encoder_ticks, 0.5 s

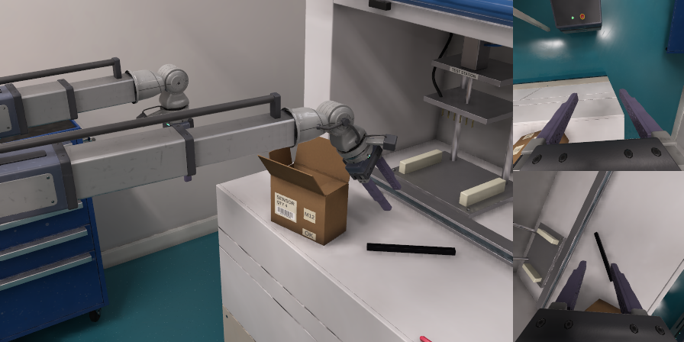R joints 5 184 184 -8 -55 -113, 948 -282 166, 56 -17 -81, -80 -39 -46, 46. L joints 0 86 119 0 -90 0, 656 167 122, 0 0 -100, 0 100 0, 80. Torso joints 896. Camera 120 -1094 792, 46 77 -45, 85 -53 -2
2109,184,184,1959,1419,759,46,2044,86,119,2047,1025,2052,80,896

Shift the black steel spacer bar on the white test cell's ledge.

2111,208,207,1969,1363,516,48,2044,86,119,2047,1024,2052,80,896
